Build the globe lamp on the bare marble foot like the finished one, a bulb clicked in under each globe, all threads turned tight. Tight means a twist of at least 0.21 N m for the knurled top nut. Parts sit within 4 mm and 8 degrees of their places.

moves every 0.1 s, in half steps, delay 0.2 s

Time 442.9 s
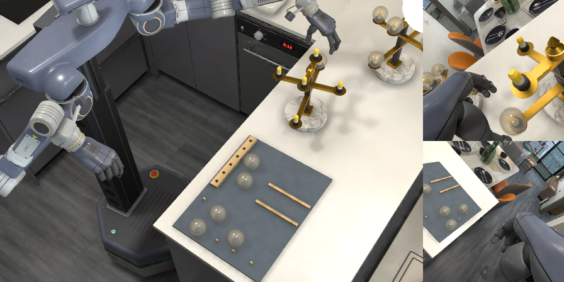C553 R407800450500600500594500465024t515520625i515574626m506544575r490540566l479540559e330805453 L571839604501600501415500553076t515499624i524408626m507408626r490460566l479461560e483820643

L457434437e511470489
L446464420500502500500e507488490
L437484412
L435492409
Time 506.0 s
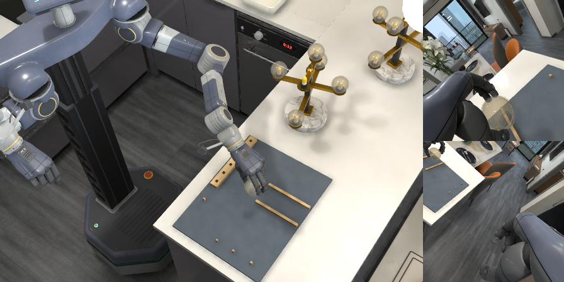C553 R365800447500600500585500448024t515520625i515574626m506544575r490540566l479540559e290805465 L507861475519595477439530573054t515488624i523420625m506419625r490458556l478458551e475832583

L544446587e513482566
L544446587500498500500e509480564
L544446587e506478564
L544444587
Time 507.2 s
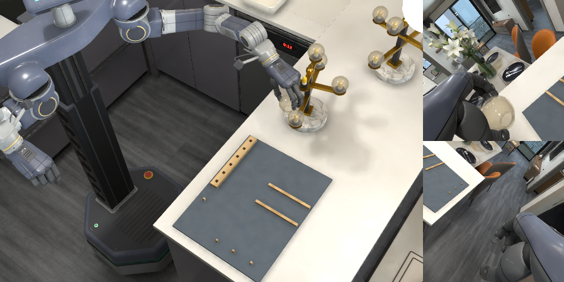C553 R366800447500600500585500448024t515520625i515574626m506544575r490540566l479540559e290805465 L537826531520595478436530571054t515488624i523420625m506419625r490458556l478458551e478819623

L542448584e497472522
L539452581e497470520
L534460567500498500500
L523470550
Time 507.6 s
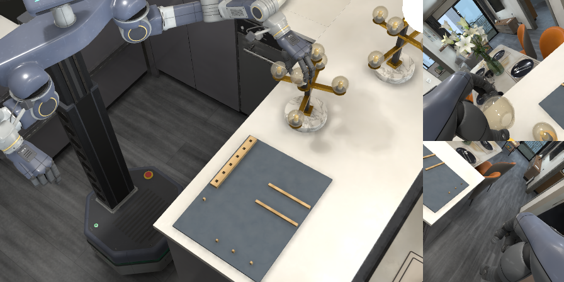C553 R366800447500600500585500448024t515520625i515574626m506544575r490540566l479540559e290805465 L547815549520595478435530570054t515488624i523420625m506419625r490458556l478458551e477814630

L511484527
L502494509
hold
hold
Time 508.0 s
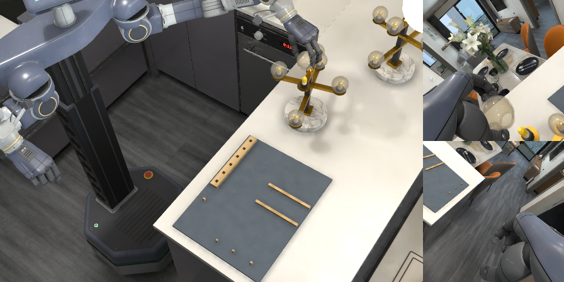C553 R366800447500600500585500448024t515520625i515574626m506544575r490540566l479540559e290805465 L551810558520595478435530570054t515488624i523420625m506419625r490458556l478458551e477810632

hold
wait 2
L497500500
hold
hold
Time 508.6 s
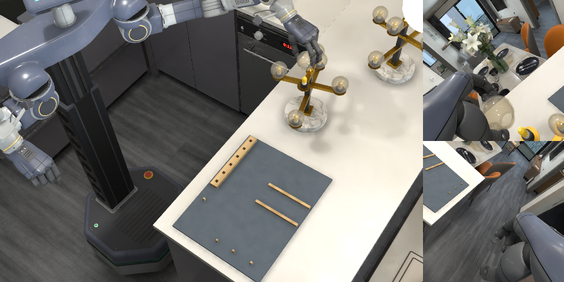C553 R366800447500600500585500448024t515520625i515574626m506544575r490540566l479540559e290805465 L551810557520595478435530570054t515488624i523420625m506419625r490458556l478458551e477810632

hold
L497522502
L498546504
L500562503
L501564502e489536506
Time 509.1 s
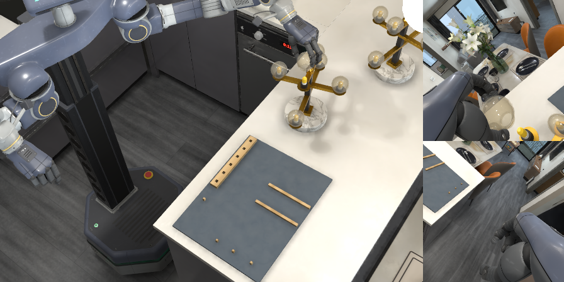C553 R366800447500600500585500448024t515520625i515574626m506544575r490540566l479540559e290805465 L551812557520595478435530570054t515488624i523420625m506419625r490458556l478458551e476811632

L498556501502500499500
L497542502
L497528502
L498522501
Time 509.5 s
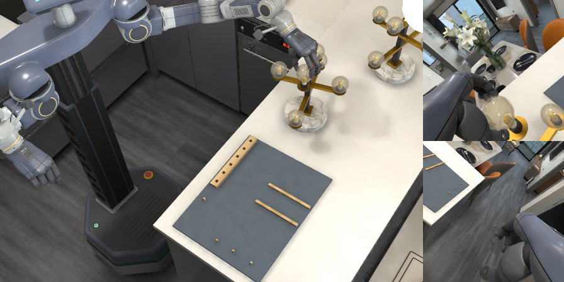C553 R366800447500600500585500448024t515520625i515574626m506544575r490540566l479540559e290805465 L552825557520596478435530570054t515488624i523420625m506419625r490458556l478458551e474819634

L498518501
L498518501
hold
hold
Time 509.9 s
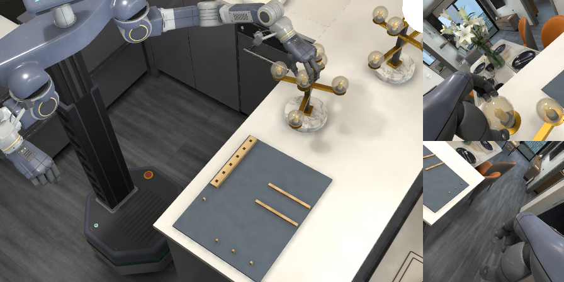C553 R366800447500600500585500448024t515520625i515574626m506544575r490540566l479540559e290805465 L552831557521596479435530570054t515488624i523420625m506419625r490458556l478458551e473823634

L497500502
hold
L498500501t500488499i500505500m500505499r500499500
Lt500496500i500502500m500502500
Lt500501500i500499500m500499500r500501500
L498498501t500502500i500498500m500498500r500501500
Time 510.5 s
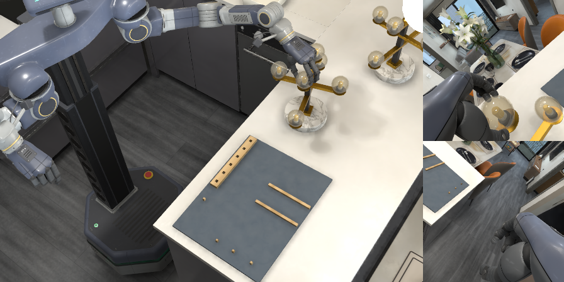C553 R366800447500600500585500448024t515520625i515574626m506544575r490540566l479540559e290805465 L552832557521595479435530570057t515490624i524418625m506418626r490458556l478458551e472824634

Lt500503500i500497500m500497500
Lt500504500i500496500m500496500
Lt500508500i500491500m500492500r500501502l501502502
L498498501r500501506l501502505
Lt500504500r500501505l500501504
Ll500501503
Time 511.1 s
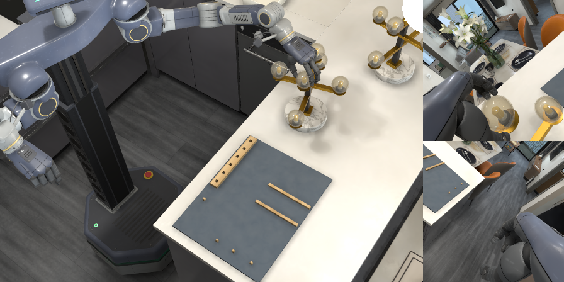C553 R366800447500600500585500448024t515520625i515574626m506544575r490540566l479540559e290805465 L552832557521596479435530570067t515495625i524413625m506413626r490459556l478459551e472824634

Lr500499504l500500503
hold
L498494501r500500502l500500503
L498468501r500500502
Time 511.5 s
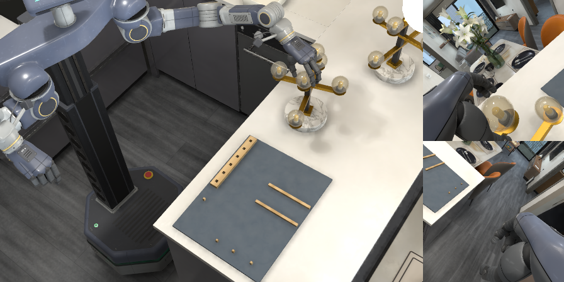C553 R366800447500600500585500448024t515520625i515574626m506544575r490540566l479540559e290805465 L552832557521595479435530570075t515499625i524408625m506409625r490459562l478461556e472824634

L495438504t500504500i500495500m500495500r500501501l501500501
L486426508500496500500t500508500i500492500m500491500r500501501l501500501e510452507
L475430514500490500500i500493500
L455456530500480500500
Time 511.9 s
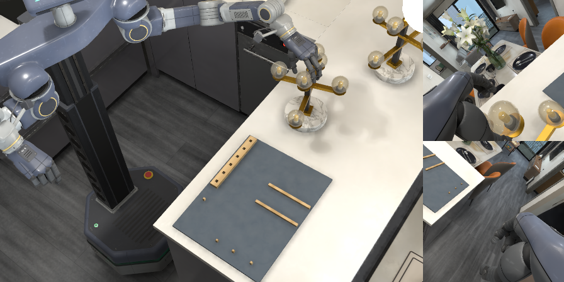C553 R366800447500600500585500448024t515520625i515574626m506544575r490540566l479540559e290805465 L552825558521595479435530570078t515500625i524407625m506407626r490459565l478461559e474820633

L437482543500470500500
L427500549500464500500
L424506549500464500500e461510548
L424508549500464500500e460508546
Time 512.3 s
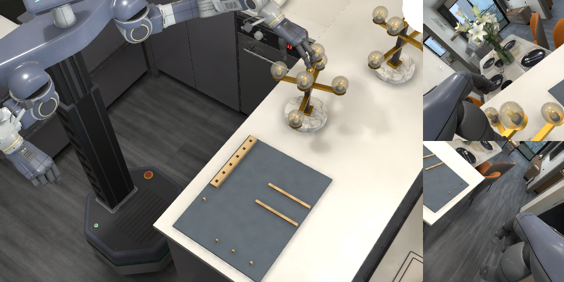C553 R366800447500600500585500448024t515520625i515574626m506544575r490540566l479540559e290805465 L541816565524595483423530557092t515507625i524400625m506400626r490460566l479461560e469817644

L422510550498462501500e462506539
L423510551500462503500e467504533
L425508550501464502500e472500526
L427508549501464502500e475496524
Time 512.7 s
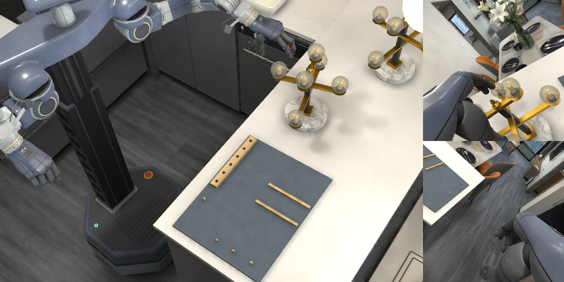C553 R366800447500600500585500448024t515520625i515574626m506544575r490540566l479540559e290805465 L527817574528595488412531536092t515507625i524400625m506400626r490460566l479461560e462818651

L430508546501466502500e479492521
L441506538501472502500
L456504529501478502500
L478502517501488502500
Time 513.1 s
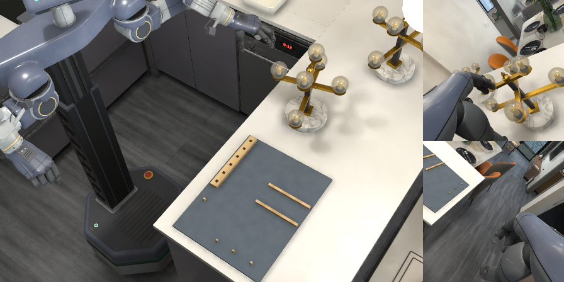C553 R366800447500600500585500448024t515520625i515574626m506544575r490540566l479540559e291805465 L511819585530595496406531512092t515507625i524400625m506400626r490460566l479461560e456818657

L492500506
hold
hold
hold
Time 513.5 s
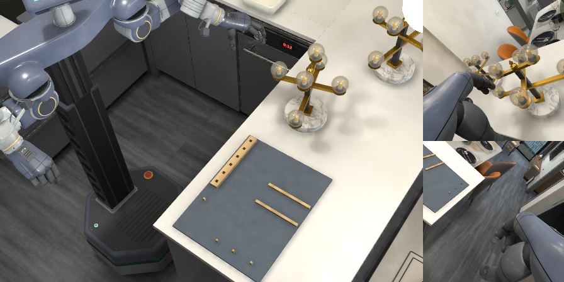C553 R366800447500600500585500448024t515520625i515574626m506544575r490540566l479540559e291805465 L506820589530595500405530502092t515507625i524400625m506400626r490460566l479461560e455818658

hold
hold
hold
hold
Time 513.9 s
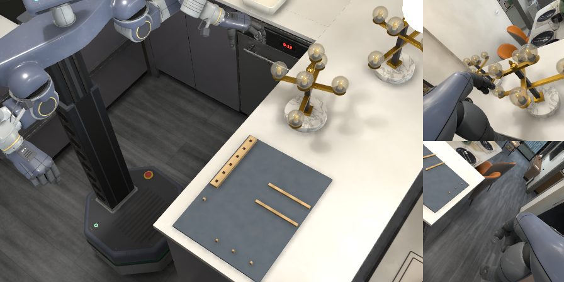C553 R366800447500600500585500448024t515520625i515574626m506544575r490540566l479540559e291805465 L506820589530595500405530502092t515507625i524400625m506400626r490460566l479461560e455817658

hold
hold
hold
hold
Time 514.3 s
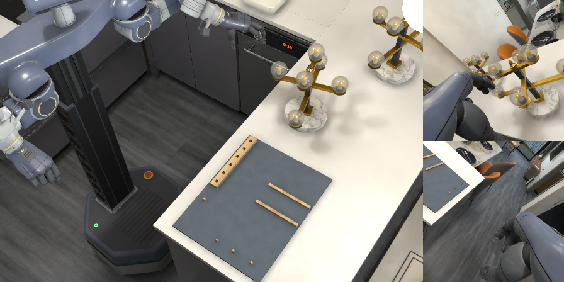C553 R366800447500600500585500448024t515520625i515574626m506544575r490540566l479540559e291805465 L506820589530595500405530502092t515507625i524400625m506400625r490460566l479461560e455817658

done
